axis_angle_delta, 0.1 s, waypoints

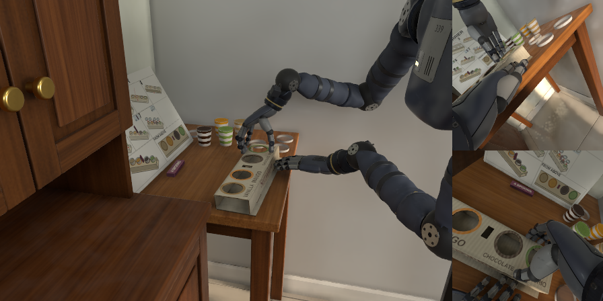R 478 -221 859, -12 24 -96, 98 -13 -16, 72, tips 15 4 125, 21 90 126, 4 92 125, -13 92 121, -27 91 109. L 327 -182 771, 25 -22 -94, -81 50 -32, 29, tips 55 -104 74, 27 -144 97, 5 -152 104, -17 -144 99, -40 -123 85. Base. Camera 394 803 1302, 16 -90 -40, -99 -17 -1

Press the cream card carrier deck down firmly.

right position: -0.7 0.2 -0.1; rotation: -0.20 0.98 0.04 0.8; gripper: 7.0; thumb: 0.0 0.0 0.0; index: 0.0 0.0 0.0; middle: 0.0 -0.3 0.1; ring: 0.1 -0.2 0.0; little: -0.1 0.2 -0.1
left position: 0.5 -0.1 0.7; rotation: 0.08 -0.47 0.88 0.4; gripper: 3.1; index: 0.0 0.0 0.0; middle: -0.1 -0.2 -0.3; ring: 0.0 -0.2 -0.3; little: 0.0 0.1 0.1
base: 0.0 0.0 0.0
